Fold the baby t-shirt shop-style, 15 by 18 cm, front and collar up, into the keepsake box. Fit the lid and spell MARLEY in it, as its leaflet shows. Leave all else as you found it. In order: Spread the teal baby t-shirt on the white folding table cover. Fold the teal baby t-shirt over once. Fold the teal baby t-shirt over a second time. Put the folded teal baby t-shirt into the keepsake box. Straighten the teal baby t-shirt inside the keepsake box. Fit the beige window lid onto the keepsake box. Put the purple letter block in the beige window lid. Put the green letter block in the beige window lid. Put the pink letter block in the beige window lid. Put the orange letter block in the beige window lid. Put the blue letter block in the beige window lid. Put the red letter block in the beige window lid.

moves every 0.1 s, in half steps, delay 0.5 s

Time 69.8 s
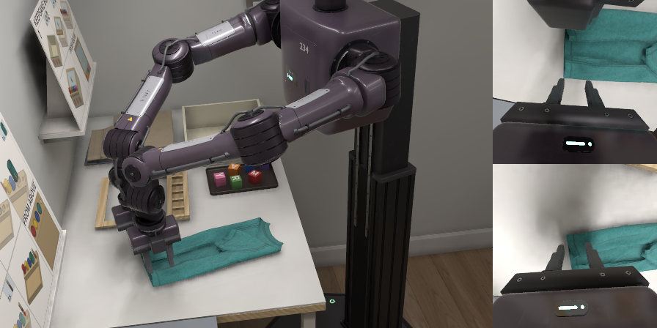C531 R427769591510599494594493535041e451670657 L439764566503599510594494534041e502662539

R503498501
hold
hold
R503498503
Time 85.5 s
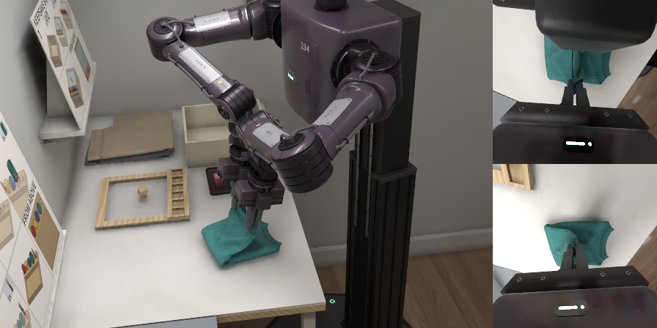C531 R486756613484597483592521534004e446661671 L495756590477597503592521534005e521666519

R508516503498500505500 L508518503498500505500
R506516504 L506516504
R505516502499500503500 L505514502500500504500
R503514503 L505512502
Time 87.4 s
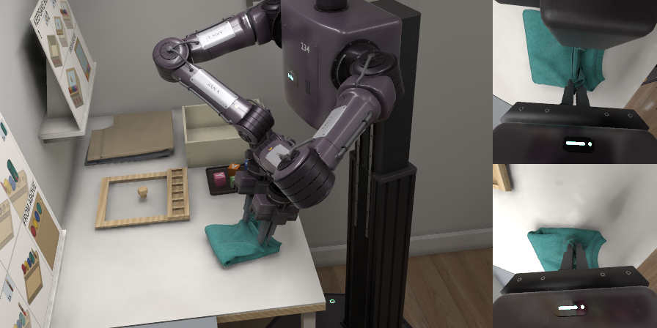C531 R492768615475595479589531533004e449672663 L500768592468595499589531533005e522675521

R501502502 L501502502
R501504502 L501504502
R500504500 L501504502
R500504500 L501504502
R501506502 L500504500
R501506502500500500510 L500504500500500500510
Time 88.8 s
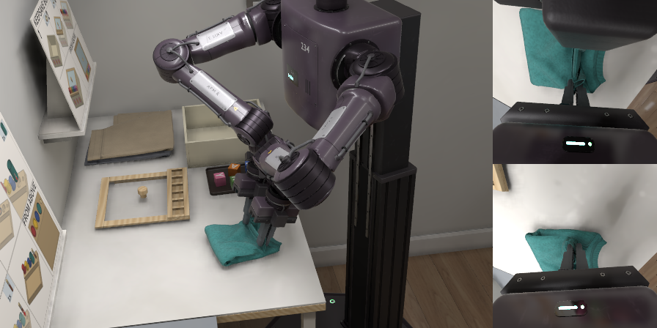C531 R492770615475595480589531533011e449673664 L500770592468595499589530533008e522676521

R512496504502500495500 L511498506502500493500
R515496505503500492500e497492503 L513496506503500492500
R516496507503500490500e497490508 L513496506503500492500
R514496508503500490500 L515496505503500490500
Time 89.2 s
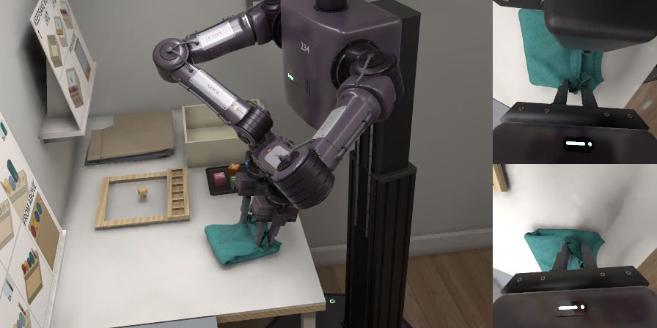C531 R492769616477595480590529533024e449673664 L501769593470595500590529533024e522676521

R513496506503500492500 L514496508503500490500
R513496506503500492500 L514494508503500490500
R515494505503500490500 L513494506503500490500
R515494505503500490500 L513494506503500490500e497492499
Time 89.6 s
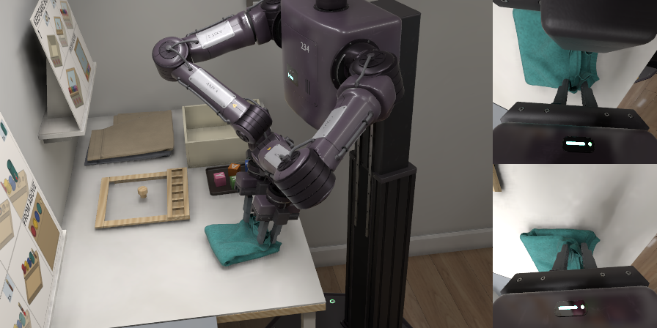C531 R494769616482597482591524534024e449672664 L503769593474597502591524533024e522675521

R513494506503500490500 L513494506505500492500e502490499
R513494506505500490500 L515494505505500492500
R510492505505500490500 L513494506503500490500
R510490503503500492500 L508490505503500490500
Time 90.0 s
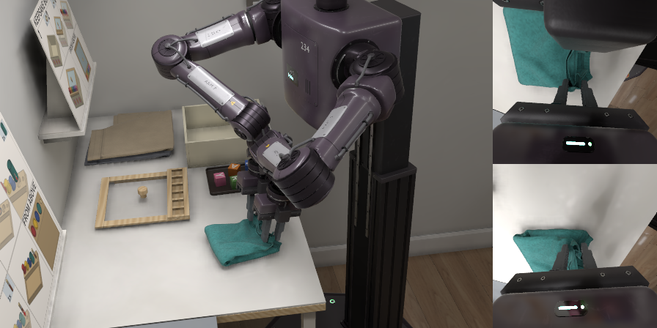C531 R497768617488598484592517534024e448671666 L506768594481598504593516534024e522675521

R506488504502500495500 L505488502502500493500
R503484503502500495500 L503484501502500495500
R500480500500500496500 L500480500
R498476501500500496500 L497476499501500497500
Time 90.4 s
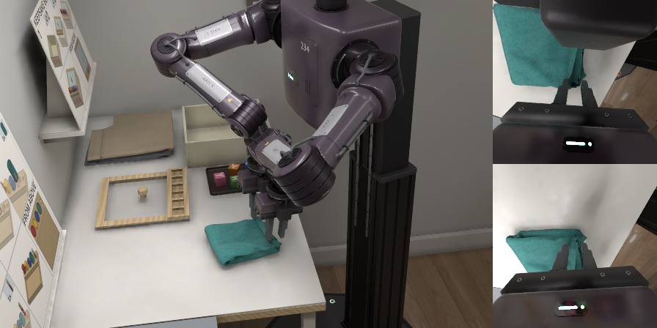C531 R500767618496599487593508535024e448671668 L508767595488599507594509534024e522674520

R496474500501500497500 L496474500500500496500
R495472498501500497500 L494472500500500496500
R496476500501500497500 L496476500
R496482500501500497500 L496482500501500497500
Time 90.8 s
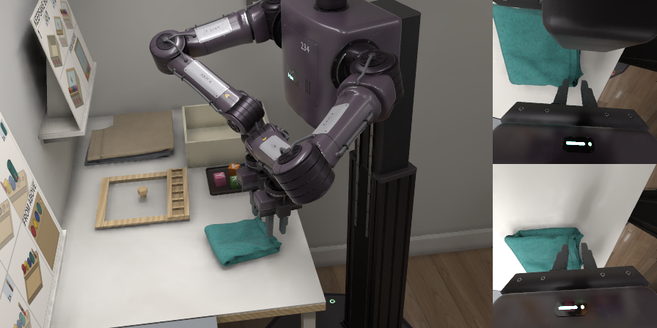C531 R501764619500599489594503535024e447669670 L509764596493599509594503534024e522672520

R498490501 L498490501
L500496500500500500500
hold
L503500501
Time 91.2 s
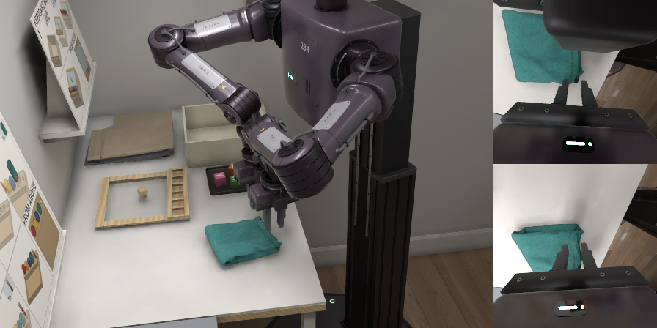C531 R499758618503599490594501535024e446666672 L508758595496599509594501534024e522669520

R502500499500500500504 L503500501500500500504
R503506501499500503500 L503506503499500503500
R503512501500500504511 L501512504497500503512
R503518503500500504500 L503518503497500503500
R501524504498500507507 L503524503498500505519
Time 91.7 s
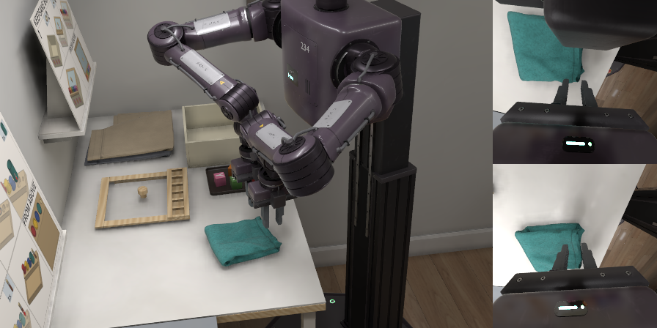C531 R499757618504599490594500535024e446665673 L507757595497599510594500534024e522667519

R501526504498500507500 L501526504497500508500
R503526503498500507507e505510485 L503526501497500508507
R503524501498500507500 L503524503497500508500
R503524501498500507504 L503524503496500506504
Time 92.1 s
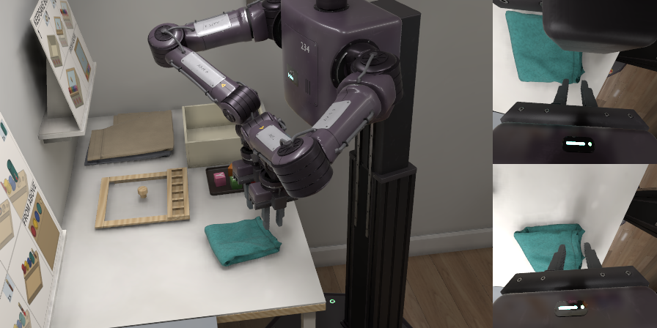C531 R499759618502599490594502535035e446666672 L507759595495600509594502534030e521668520

R503520503498500507500 L501520504498500505500
R501514504498500505500 L501514502498500505500e497504503
R501508502 L503508501
hold
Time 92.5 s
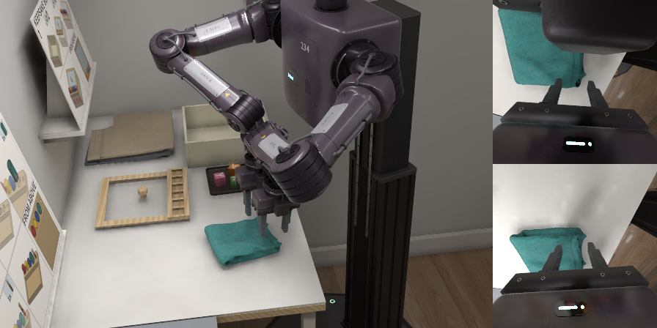C531 R499765619497599489594507535050e447669669 L507764595490599506594507534050e521672521

hold
hold
R503500501 L501500502
R503502501 L501502502
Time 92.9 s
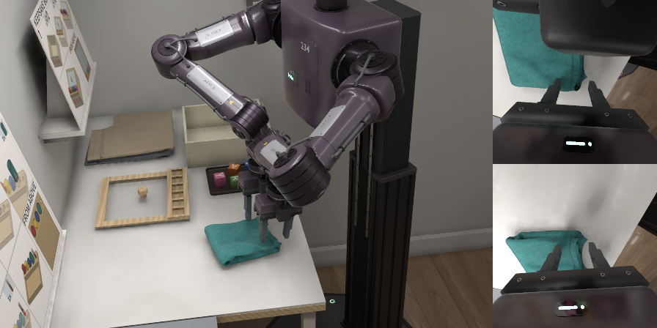C531 R499769619493599488593511535054e448671667 L508769596486599504593511534054e520675522

R501506502 L503506501
R501508502 L502508499
R503508501 L500510500
R503508501 L501510502
R503510501 L503510501
R501510502 L503508501
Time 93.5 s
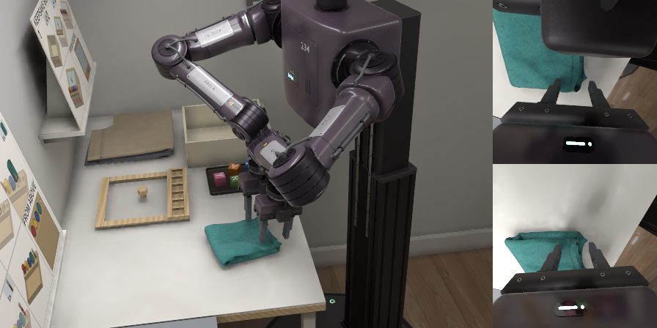C531 R499769619493599488593511535054e448672667 L508769596486599504593511534054e520675523

R500510500 L501508502
R503510501 L501510502
R503508501 L501510502
R503508501 L503508501
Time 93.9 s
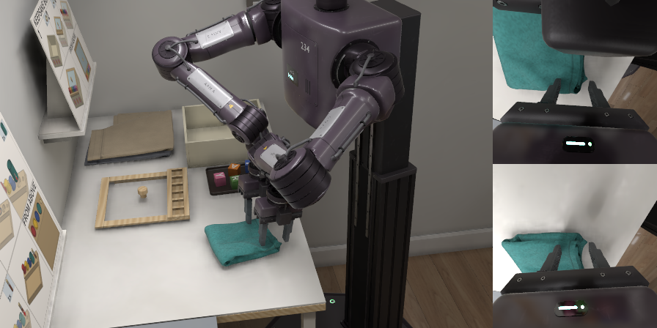C531 R499771619493599488593511535054e449673667 L508771596486599504593511534054e521676523

R503506501 L503506501
R503504501 L501504502
hold
R501502502
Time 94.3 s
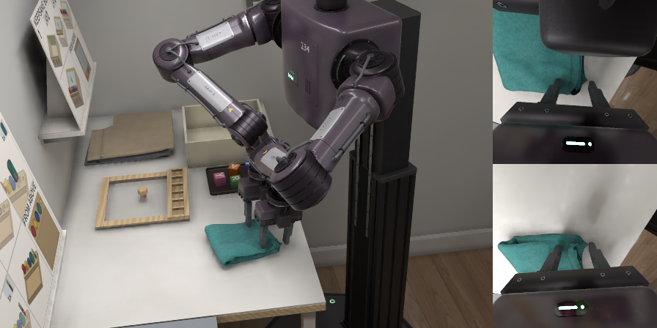C531 R499774619493599488593511535054e449675667 L508774596486599504593511534054e521677523

hold
hold
R501502502500500500496 L501502502500500500496
hold
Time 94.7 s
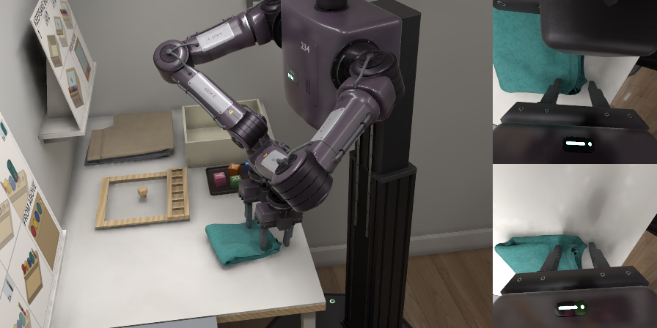C531 R499775619492599488593511535054e449675667 L508775596486599504593512534054e521678523

R501504502
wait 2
L503502501
R503504501500500500496 L503502501499500498496
R501504502
R500504500500500500495 L500502500500500500496
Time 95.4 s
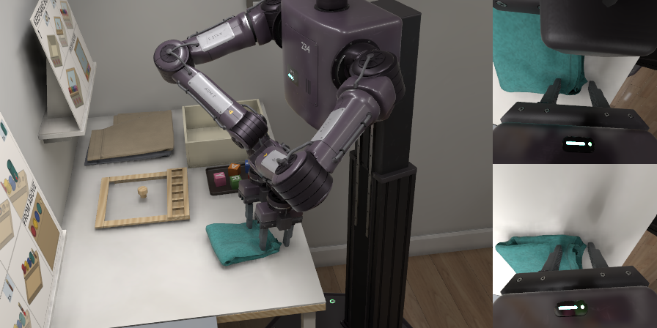C531 R499775619492599487593512535050e449675668 L508775596486599504593512534051e521678523

R498504501501500502500 L497502499
R497502499501500502496 L497502499501500502495
R496504500 L496502500499500503500
R496504500498502501495 L497502499499500503496
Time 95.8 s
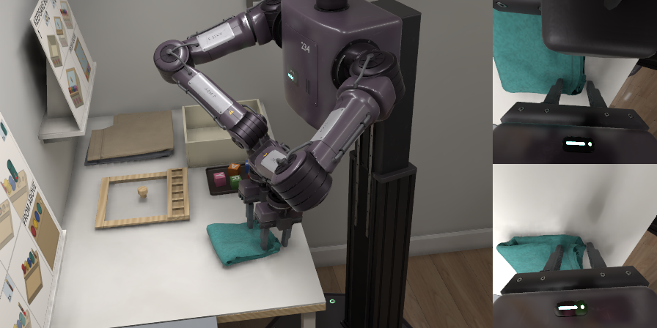C531 R499775619492599487593512535046e449675667 L507775596486599504593512534046e521678523

R496502500499502503500 L497502499
R498504501499500503495 L497502499498500501495
R496504500499500503500 L495502498499500503500
R496502500499500503496 L497504499499500503496
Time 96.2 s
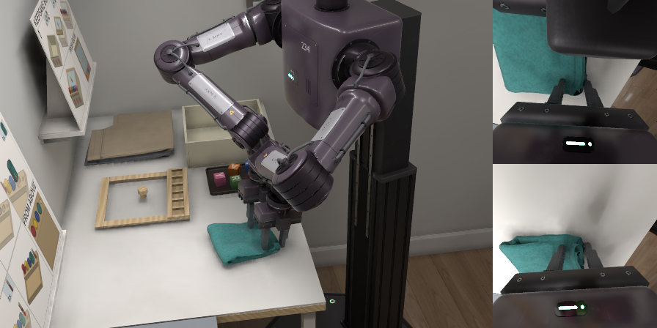C531 R499775618491599487593513535038e449675667 L507775596485599504593513534038e521678523

R496502500500500504500 L497502499497500503500
R496504500500500504495 L497502499497500503495
R496504500500500504500 L497504497498500505500
R496504501500500504495 L497504499498500505495
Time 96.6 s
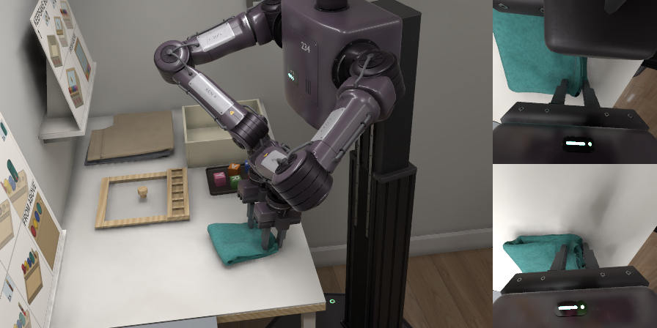C531 R498775618488598486593516534029e449675667 L506775595483598503593515534029e521678523

R496504500498500505500 L497502499498500505500
R496504500498500505494 L497502499498500505494
R496502500497500508500 L495502498497500508500
R496504500497500508494e505498485 L495502498497500510496
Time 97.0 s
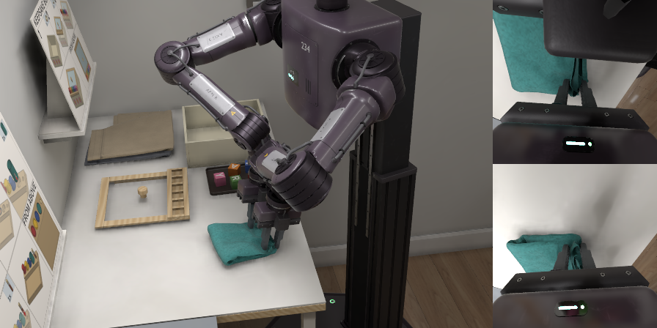C531 R496775617485598485592519534021e450676666 L505775595480598502592518534022e521678523

R496504500498500507500 L497502499498500507500
L497504499499500503497
R498504501 L497502499498500501500
hold
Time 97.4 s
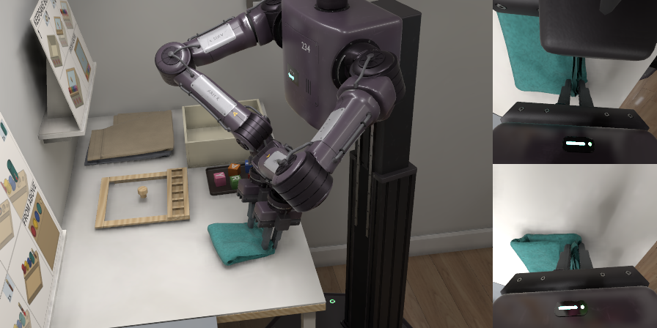C531 R496775617481597483591523533015e450676665 L504775595475597500591523533014e521679523

hold
R498504501500500500496 L500504500500500500497
L502504499500500500505
hold
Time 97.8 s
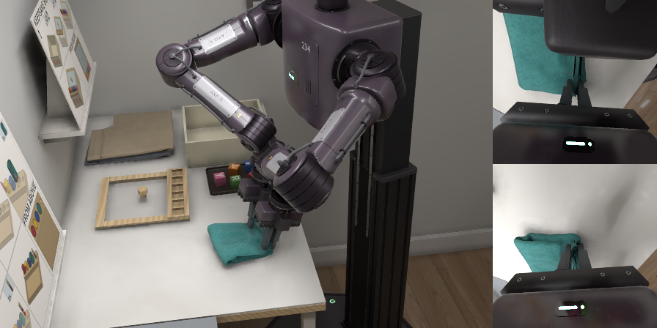C531 R495775617477596482590528533011e451676662 L503775594471596499590527533009e522679523

hold
hold
R501504502500500500495 L500504500499500498490
hold
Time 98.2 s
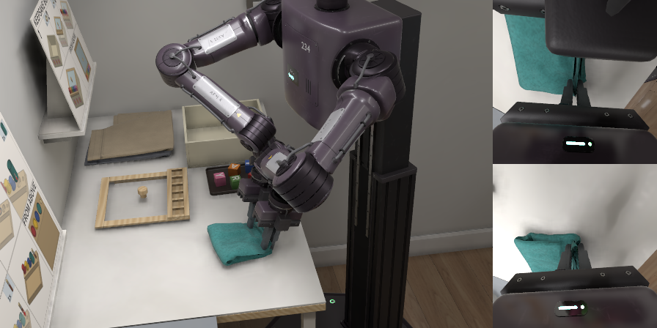C531 R495775617477596482590528533011e451676662 L503775594471596499590528533007e521679523

hold
hold
hold
hold
hold
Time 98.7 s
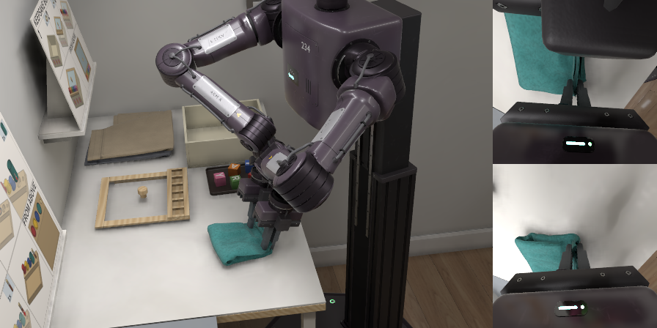C531 R495774617477596482590528533008e451676662 L503775594471596499590528533007e522679523

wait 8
R499500503 L502498499e494494502
R498496501501500497500 L502494499
R498490501503500497500 L500490500501500497500
R500486500 L497486499
R500482500501500497500 L497482499501500497500
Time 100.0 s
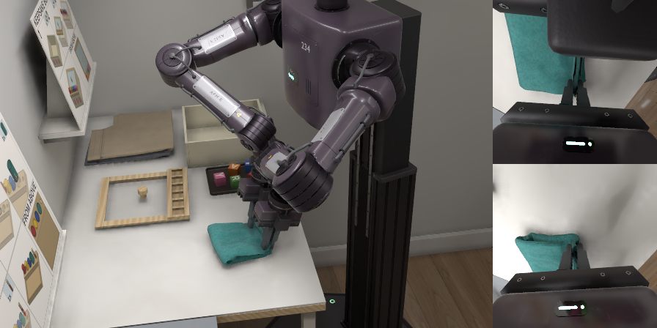C531 R495774617477596481590528533008e451676662 L503775594471596499590527533006e521679523

R498480501500500496500 L498478501500500496500
R496476500500500496500 L498476501500500496500
R496474500500500496500 L496476501501500497500
R493472498500500496500 L493474498502500495500
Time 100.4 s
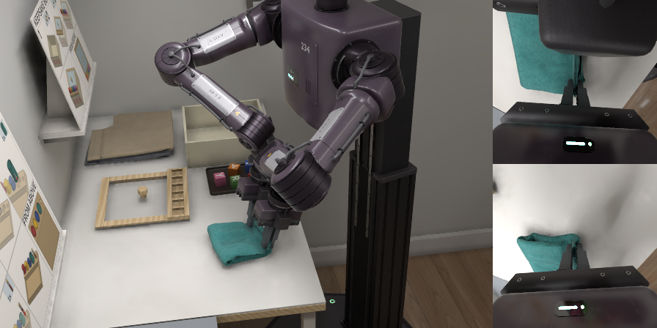C531 R494773617478596482590527534008e450675663 L503773594472596500591526533006e521678523

R492472497502500495500 L493472498502500495500
R490472497502500495500 L490470497502500495500
R490472497502500495500 L490470497502500495500
R488472496502500495500 L488472496502500495500
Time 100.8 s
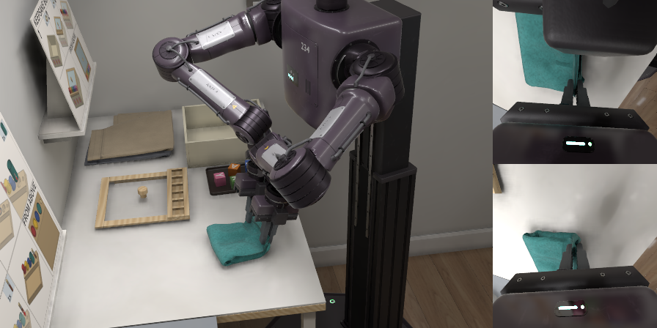C531 R494769616481597483591524534007e449672665 L502769594475597500591524533006e520676522

R488474496500500496500 L488474496502500495500
R493484498 L493484498
R498494501 L498494501
hold
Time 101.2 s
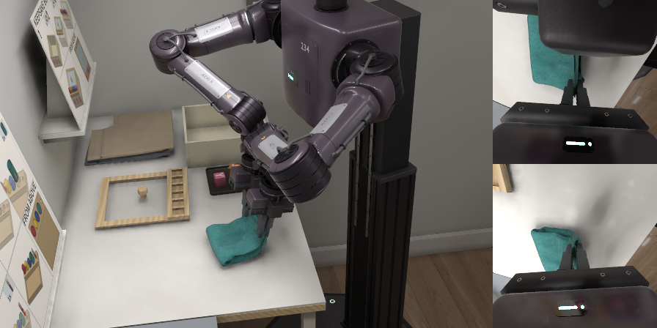C531 R491763616485598484592520534007e447668668 L500763593478598502592520534006e520672521

hold
hold
hold
hold
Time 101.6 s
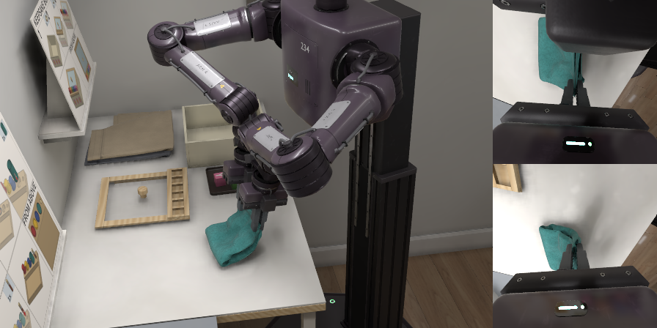C531 R489758615488598485593517534007e446664671 L497758592481598504593516534006e521668520

R500500500 L503500501
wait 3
R500496500499500498500 L500496500
R497492499 L496492500501500497500
R494488500501500497500 L493488498
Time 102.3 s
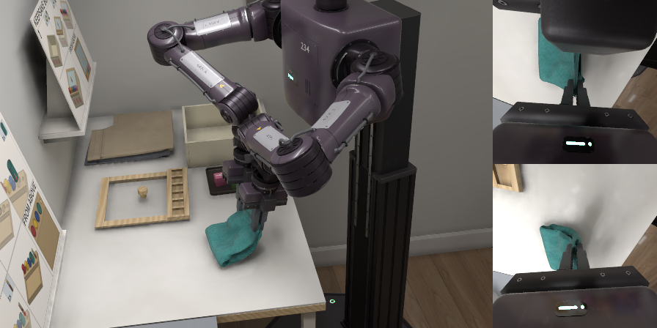C531 R489758615488598485593517534007e446664671 L497758592481598504593516534006e521668520

R493484498e495482508 L492484497501500497500
R492482497501500497500 L490482497
R490482497500500496500 L490482495501500497500
R488480496500500496500 L488480496500500496500
R486478497501500497500 L486476497500500496500
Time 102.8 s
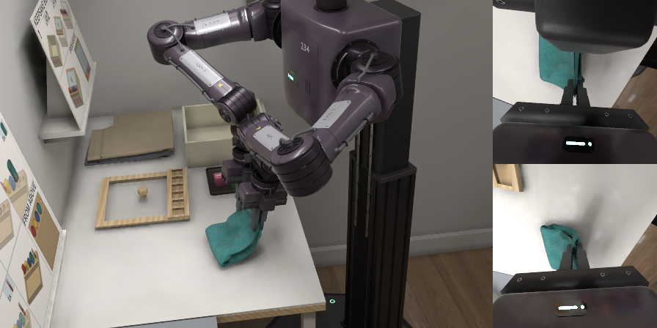C531 R488757614489598485593516534007e446663672 L497757592482598504593515534006e521668520

R483476496503500497500 L483476496500500496500
R483474494502500495500 L483474494502500495500e500478496
R483472494502500495500 L483472494502500495500e496464500
R481472495502500495500 L483472496502498495500e493456503
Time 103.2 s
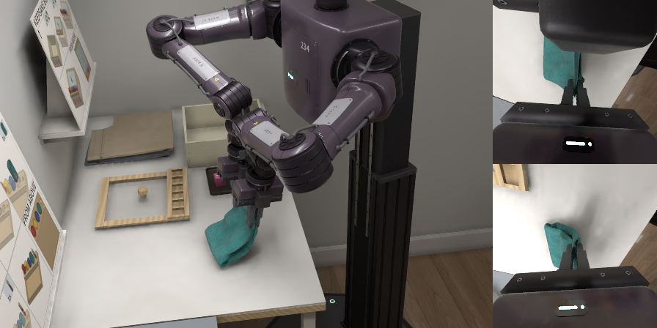C531 R486754614491599485593513534007e445660674 L495754591484599505593513534006e522665519

R481472495502498495500 L481474496502498495500e494466502
R479474495502496495500 L481474496502498495500
R476474494502496495500 L483474496502496495500
R478474493502494493500 L481474495502494495500e497476503
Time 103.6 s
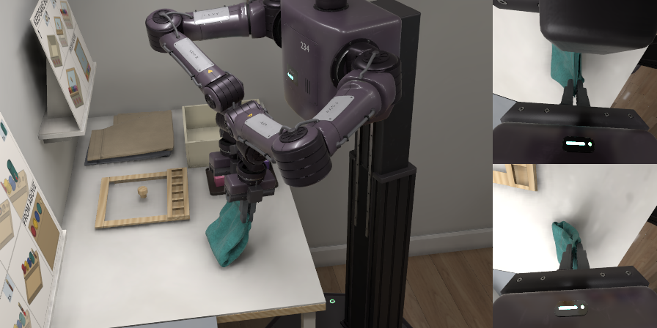C531 R482749612494599487593510534007e445657677 L491749590487599506594510534006e521661518

R478474493502492495500 L481476495502492493500e492464507
R476474494500492496500e500478506 L483474496502492495500e497468508
R479476495501492497500e501468504 L484474498501492497500e496480506
R479476495501492497500e504462499 L487476499501492497500e495478508
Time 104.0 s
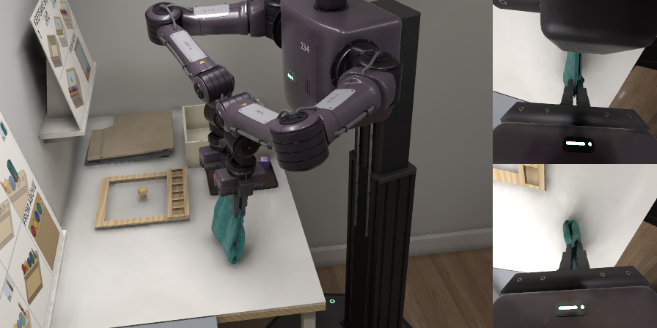C531 R477743611498599488593506536007e445653680 L486743589491599508593505535006e520654519

R479476495502492499500e504470500 L487478499499492498500e492472507
R480478497500492500500e503482503 L487476501500492500500e495474508
R481478501500490500500 L486476503500490500500e495482508
R479476502500490500500 L488478507500488500500e493488509
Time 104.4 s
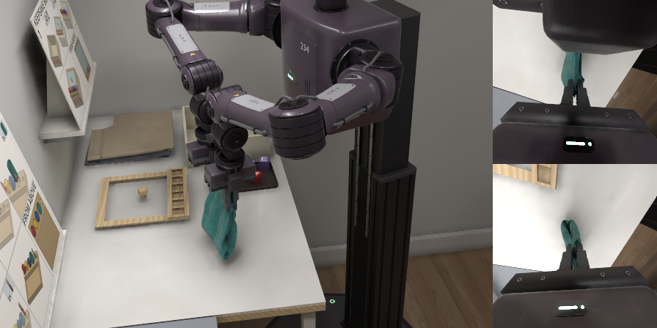C531 R472738609503599490591501541007e445649682 L482737587495599509591501540006e520647520

R478476504500488500500 L487478509500488500500e490486513
R477478507500486500500e505474509 L487478511500488500500e489478515
R478478509500486500500e507464508 L488478513500486500500e489472517
R478478509500486500500e507470508 L487478516500484500500e488478518
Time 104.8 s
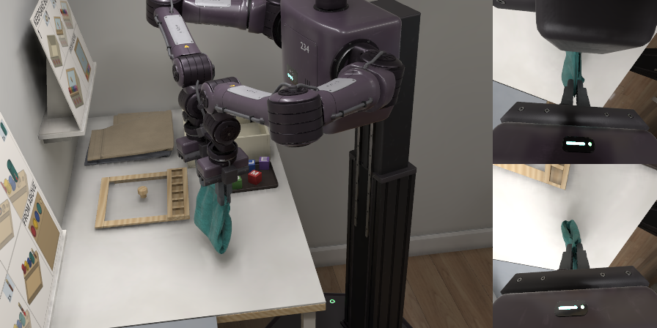C531 R467733608505599491589500546007e446643683 L478732587495599509589500546006e519642521

R476478511500484500500 L488478518500484500500
R475478514500484500500 L486478520500484500500
R475478514501484502500 L488478524500484500500
R476478516501482502500 L489478526500482500500e484480525
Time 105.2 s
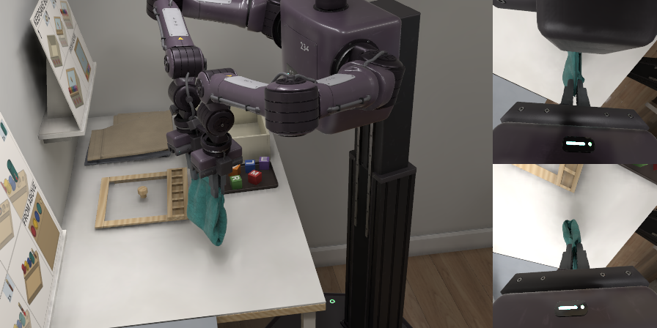C531 R462728609506599491584500554007e446639685 L475728589495599509584500554006e517638524

R476480516500480500500 L489480528500480500500e486470529
R477480518500480500500 L488480530500480500500e484476530
R477480519500480500500 L487480533500480500500
R477480519500478500500 L489480532500478500500
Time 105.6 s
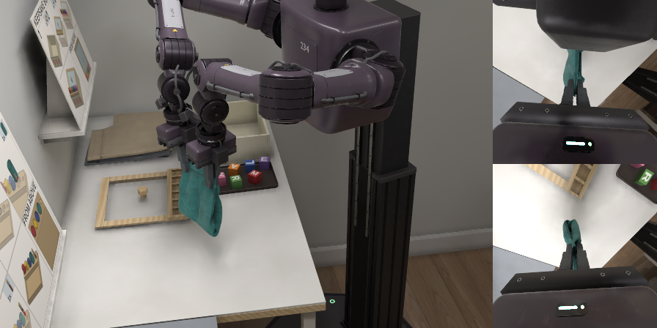C531 R456723611507599492577500563007e448634688 L472723592494599508577500563006e514634527

R477482519500478500500e509476507 L489482532500478500500
R481484518501480502500e513468506 L491484531500480500500e484482532
R485484517501482502500e510476505 L492486529501482502500e490472534
R489484515500484500500e506488504 L495486526501484502500e490482530
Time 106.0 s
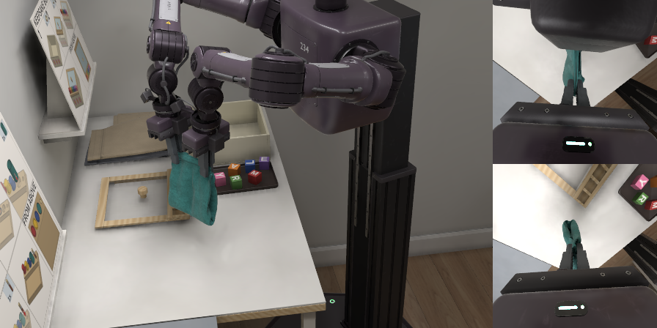C531 R450719614508599493567500574007e449631691 L469719598493599507567500574006e511629533

R488488513500486500500e504492505 L496488523500486500500
R489490511500486500500 L495490521500486500500
R490492508500488500500 L496492517500488500500
R494494507500492500500 L499492513500492500500
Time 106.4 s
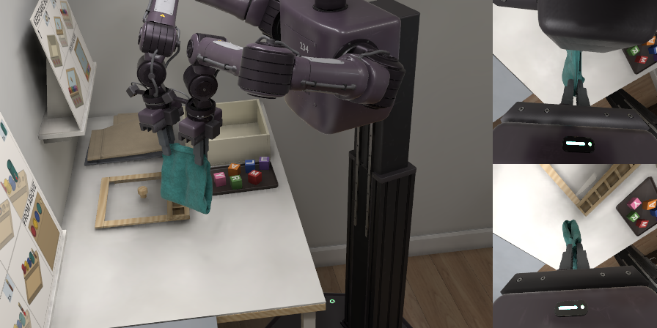C531 R445715619509599494555500584007e451626694 L465715606492600506555500584005e507627540

R500496504501496502500 L501494508
R503496501501498502500 L503498503500498500500
hold
hold
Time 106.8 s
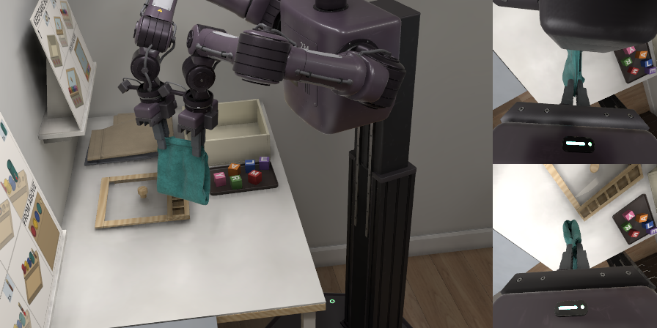C531 R442713622510599495545500589007e452624695 L464713611491599505545500589005e505624546

hold
hold
R504498499 L503498497
L505496496
